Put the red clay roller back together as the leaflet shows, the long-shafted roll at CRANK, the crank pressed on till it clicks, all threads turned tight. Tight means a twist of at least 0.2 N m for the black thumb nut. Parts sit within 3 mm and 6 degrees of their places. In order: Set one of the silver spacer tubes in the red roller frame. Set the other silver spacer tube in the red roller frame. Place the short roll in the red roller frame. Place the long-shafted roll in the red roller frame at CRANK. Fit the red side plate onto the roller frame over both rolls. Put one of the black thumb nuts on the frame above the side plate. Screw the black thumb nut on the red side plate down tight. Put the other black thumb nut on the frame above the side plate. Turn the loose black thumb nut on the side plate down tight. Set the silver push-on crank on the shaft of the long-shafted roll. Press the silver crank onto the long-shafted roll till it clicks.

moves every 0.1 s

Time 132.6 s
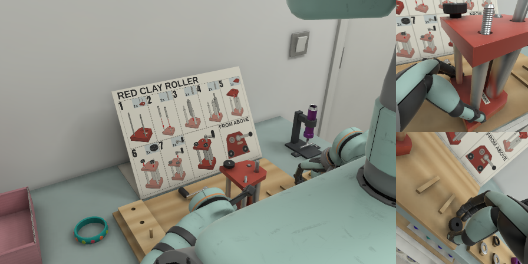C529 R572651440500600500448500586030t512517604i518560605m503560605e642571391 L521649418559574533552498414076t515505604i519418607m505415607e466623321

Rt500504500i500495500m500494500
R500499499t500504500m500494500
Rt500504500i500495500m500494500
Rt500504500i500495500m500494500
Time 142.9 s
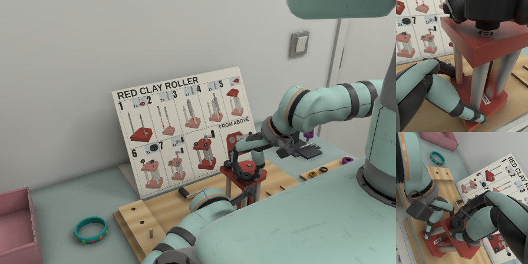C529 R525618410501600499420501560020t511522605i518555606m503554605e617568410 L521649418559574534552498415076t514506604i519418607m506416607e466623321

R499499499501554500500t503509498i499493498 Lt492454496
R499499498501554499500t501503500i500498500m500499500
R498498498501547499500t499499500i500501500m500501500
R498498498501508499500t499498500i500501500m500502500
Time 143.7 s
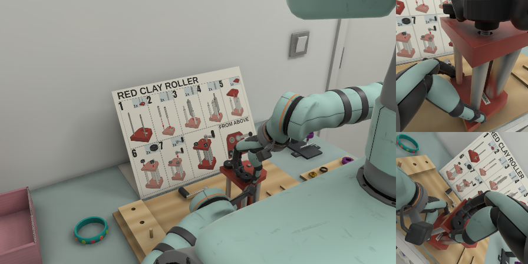C529 R525618409501600499430502571027t511519605i518560606m503559606e614571411 L521649418559574534552498415076t514506604i519418607m506416607e466623321

R499499499500445501500
R499498500500445501500i500500499
R500498501499446501500t501505500i500497500m500497500
R500498501499447501500t501506500i500496500m500496500
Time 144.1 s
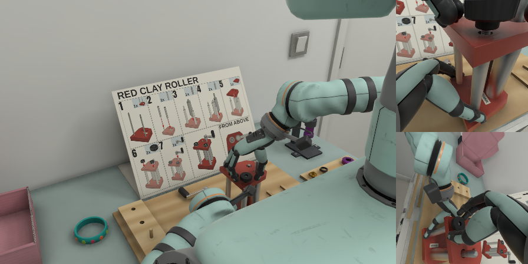C529 R526618409502600501400502495031t512518605i518562605m504562605e620567408 L521649418559574534552498415076t514506604i519418607m506416607e466623321

R499497500499453501500t501506500i500496500m500496500
R498497499499491501500t500505500i500496500m500496500
R498499499499533500500t500499500i500496500m500496500
R500499498500550500500i500496500m500496500e511491494
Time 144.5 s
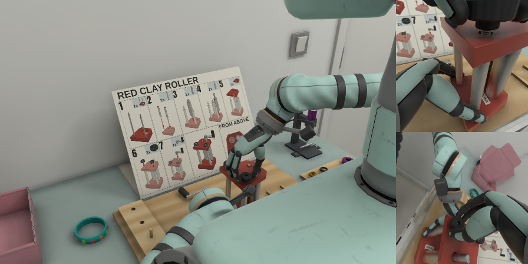C529 R525618410501600500402501482022t512521605i518557605m504556605e619567409 L521649418559574534552498415076t514506604i519419607m506416607e466623321

R500499497500553500500i500501500m500496500
R499499498500554500500t501504499i500499500m500499500
R499498500501554500500t501508498i500496499m500498499
R499499500501555500500t501512497i500493498m500496498
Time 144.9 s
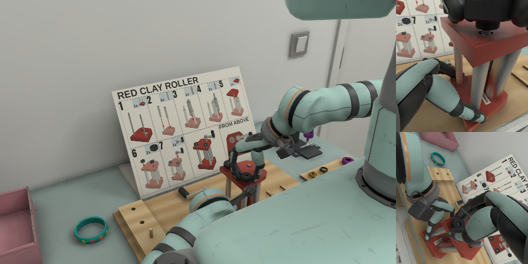C529 R525618409501600499419501559021t513523604i518556605m504557606e617568410 L521649418559574534552498415076t515506604i519418607m506416607e466623321

R499499500501555500500t501508498i499495499m500497499
R499498500501554499500t500502500i500499500m500499500
R499498500502547499500t500498500i500502500m500501500
R500498499502508499500t499497500i500502500m500501500 Lt493454496m499518499
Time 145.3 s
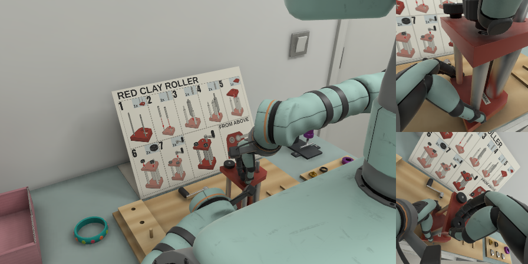C529 R525618410499600499486501599022t513523604i518557605m504558606e597568416 L521649418559574534552498415076t515506604i519419607m506416607e466623321

R500498499500467498500t500497500i500503500m500502500
R502499499500450499500t500496500i500503500m500503500
R502499499501446500500t500496500i500504500m500504500
R501499499500445500500
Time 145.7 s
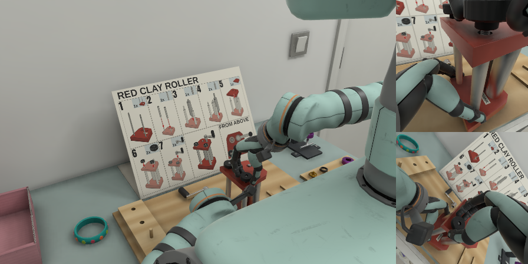C529 R525618409501600500430501571029t513519604i518560605m504561606e613571411 L521649418559574534552498415076t514506604i519418607m505416607e466623321

R499499499499445500500m500501500
R499498500499445501500
R500497501499446502500t500503500i500497500m500496499
R499497501499447502500t500505500i500495500m500494499
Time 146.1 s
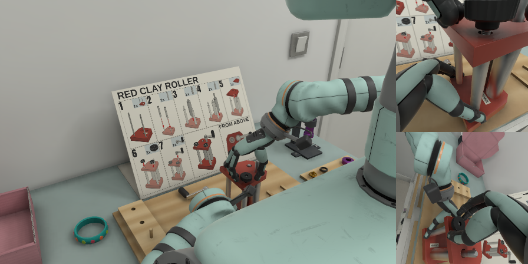C529 R526618409502600501400502495031t513518604i518561605m504561605e620567408 L521649418559574534552498414076t515506604i519418607m505416607e466623321

R498498500499450501500
R498498499499468501500t500504500i500495500m500495500
Rt500499500i500495500m500496500
Ri500495500m500496500
